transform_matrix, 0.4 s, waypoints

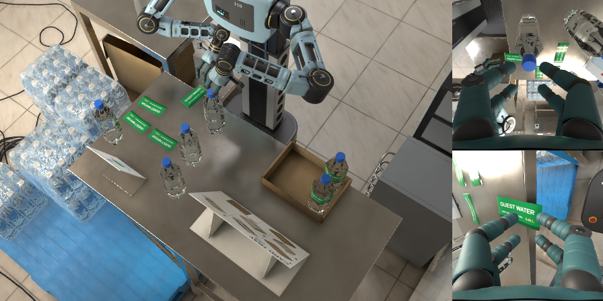R 220 -93 55, 60 -6 -80, -80 5 -60, 23, tips 18 -20 130, 19 20 130, -19 19 130, -19 -19 131. L 367 110 333, -1 -30 -95, 100 -1 0, 31, tips 19 23 131, 19 -23 131, -19 -23 131, -19 23 131. Base. Camera 1164 836 1840, -35 -31 -88, -59 80 -5
right matrix: -0.075 -0.798 0.598 0.220 -0.997 0.048 -0.061 -0.093 0.020 -0.601 -0.799 0.055; gripper: 0.023; thumb: 0.018 -0.020 0.130; index: 0.019 0.020 0.130; middle: -0.019 0.019 0.130; ring: -0.019 -0.019 0.131
left matrix: 0.014 1.000 -0.005 0.367 0.955 -0.015 -0.297 0.110 -0.297 -0.001 -0.955 0.333; gripper: 0.031; thumb: 0.019 0.023 0.131; index: 0.019 -0.023 0.131; middle: -0.019 -0.023 0.131; ring: -0.019 0.023 0.131
base: 0.000 0.000 0.000

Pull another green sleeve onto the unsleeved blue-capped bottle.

right matrix: -0.082 -0.382 0.921 0.208 -0.997 0.024 -0.079 -0.089 0.008 -0.924 -0.382 0.024; gripper: 0.020; thumb: 0.018 -0.019 0.130; index: 0.019 0.018 0.130; middle: -0.019 0.017 0.130; ring: -0.019 -0.017 0.130
left matrix: 0.014 1.000 -0.006 0.367 0.954 -0.015 -0.298 0.110 -0.298 -0.002 -0.955 0.333; gripper: 0.030; index: 0.019 -0.024 0.131; ring: -0.019 0.024 0.131
